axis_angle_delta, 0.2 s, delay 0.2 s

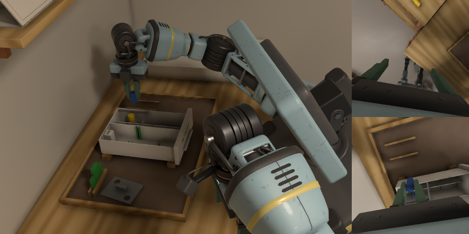R 503 -573 129, -1 0 -100, -89 46 1, 20. L 412 131 282, 0 0 -100, 0 -100 0, 110. Base. Camera 586 615 903, -14 -79 -60, -97 23 -7

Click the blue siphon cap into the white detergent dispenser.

right position: 3.6 6.8 0.1; rotation: 0.52 0.13 -0.84 0.1; gripper: 0.0
left position: 0.0 0.0 0.0
base: 0.0 0.0 0.0
